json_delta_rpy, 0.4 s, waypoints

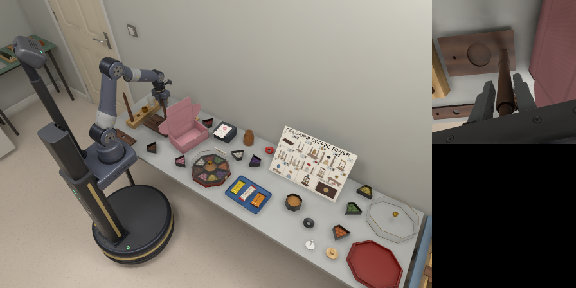R 513 -12 241, 0 -1 -100, 17 -99 1, 29. Base. Camera -489 -1210 1476, 54 42 -73, 58 -81 -4

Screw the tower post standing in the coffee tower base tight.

{"arm": {"position": {"x": 0.0, "y": 0.6, "z": 0.0}, "rotation": {"roll": 0.0, "pitch": 0.5, "yaw": 55.0}}}
